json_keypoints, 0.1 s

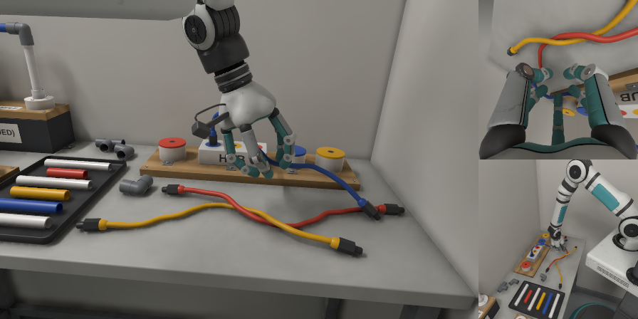R 525 -1 96, 17 -39 -91, 96 29 5, 40, tips 0 -28 147, 27 -9 146, 16 22 147, -17 23 147, -26 -9 146. Base. Camera 42 -190 321, 82 42 -39, 47 -88 4
{"arm": {"points": [505.0, 45.5, 204.2, 496.8, -10.0, 94.1, 553.8, 7.4, 97.2], "thumb": [0.0, -28.1, 146.7], "index": [26.6, -8.6, 146.3], "middle": [15.8, 22.3, 146.6], "ring": [-16.6, 22.6, 146.8], "little": [-26.5, -8.5, 146.3]}, "base": [0.0, 0.0, 0.000]}

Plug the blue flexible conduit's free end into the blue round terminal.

{"arm": {"points": [503.8, 2.2, 200.3, 497.8, -58.6, 92.7, 552.0, -33.1, 92.0], "thumb": [0.0, -28.2, 146.7], "index": [25.9, -8.5, 146.2], "middle": [16.1, 22.6, 146.7], "ring": [-16.6, 22.5, 146.8], "little": [-25.8, -8.4, 146.2]}}
